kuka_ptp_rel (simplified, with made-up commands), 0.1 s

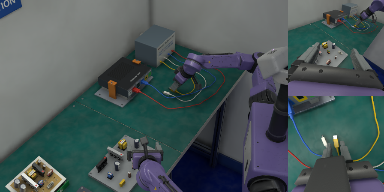R joints -43 85 -125 125 37 107 -157, 459 -437 889, 40 -22 -89, -47 -88 0, 28. L joints 144 57 43 116 1 -31 116, 509 79 1020, 32 -87 -39, -95 -30 -11, 94. Torso joints 597. Base. Camera 293 967 2084, 17 -73 -67, -98 -21 -2

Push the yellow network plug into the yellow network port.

R: PTP_REL {A1 -0.29, A2 -0.11, A3 -0.44, A4 0.05, A5 -0.11, A6 -0.77, A7 0.51}
